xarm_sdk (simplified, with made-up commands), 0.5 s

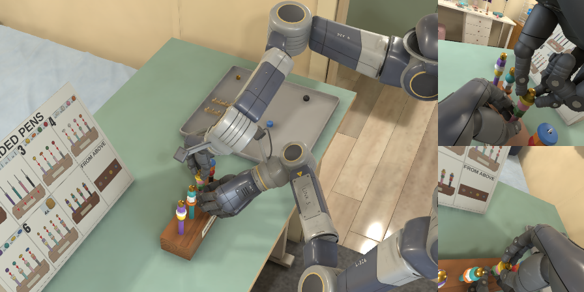R 544 -81 156, -1 0 -100, 62 -78 0, 10, tips 15 33 125, 24 56 126, 6 60 126, -10 41 61, -21 40 55. L 539 -78 86, 74 -36 -57, -43 -90 1, 6, tips 15 -37 124, 21 -58 125, 4 -58 126, -12 -53 122, -27 -54 109. Base. Camera 393 808 1111, 9 -71 -70, -99 -12 0
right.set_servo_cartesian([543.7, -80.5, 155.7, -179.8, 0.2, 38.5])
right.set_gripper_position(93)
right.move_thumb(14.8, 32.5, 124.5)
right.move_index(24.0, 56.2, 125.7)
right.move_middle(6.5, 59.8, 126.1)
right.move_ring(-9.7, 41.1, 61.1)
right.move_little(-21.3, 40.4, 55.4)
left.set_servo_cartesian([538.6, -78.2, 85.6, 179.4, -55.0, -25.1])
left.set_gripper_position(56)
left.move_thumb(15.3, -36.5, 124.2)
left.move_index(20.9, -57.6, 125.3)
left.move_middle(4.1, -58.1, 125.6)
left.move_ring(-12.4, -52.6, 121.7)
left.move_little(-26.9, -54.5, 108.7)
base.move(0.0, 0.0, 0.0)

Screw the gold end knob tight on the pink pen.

right.set_servo_cartesian([542.2, -83.9, 156.0, -179.7, -0.2, 100.1])
right.set_gripper_position(146)
right.move_thumb(14.6, 31.4, 124.5)
right.move_index(24.0, 61.9, 125.8)
right.move_middle(6.6, 62.6, 125.2)
right.move_ring(-9.7, 40.1, 64.2)
right.move_little(-21.3, 40.4, 57.4)
left.set_servo_cartesian([538.2, -80.4, 86.0, 179.6, -55.0, -25.2])
left.set_gripper_position(0)
left.move_thumb(17.1, -49.6, 120.2)
left.move_index(20.8, -48.5, 121.3)
left.move_middle(4.3, -55.1, 124.5)
left.move_ring(-12.4, -52.9, 121.7)
left.move_little(-27.1, -55.4, 108.7)
base.move(-0.1, -0.1, 0.0)
